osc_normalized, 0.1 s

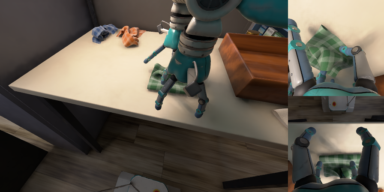R 371 -22 37, -1 -1 -100, 71 71 -2, 120, tips 0 -66 123, 67 0 123, 0 67 123, -67 0 123. L 513 7 25, -11 -1 -99, 99 1 -11, 27, tips 0 20 123, 97 0 108, 0 -20 123, -96 0 109. Base. Head 14 49. Camera 152 19 267, 64 16 -75, 25 -97 0

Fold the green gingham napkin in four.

[0.010, 0.010, -0.029, 0.000, 0.000, 0.000, -0.90, 0.000, 0.000, 0.000, 0.000, 0.000, 0.000, 0.000, 0.000, 0.000, 0.000, 0.000, 0.000, 0.000, 0.000, 0.000, 0.000, 0.000, 0.000, 0.57, 0.000, 0.000, 0.000, 0.000, 0.000, 0.000, 0.000, 0.000, 0.000, 0.000, 0.000, 0.000, 0.000, 0.000, 0.000, 0.000, 0.000]
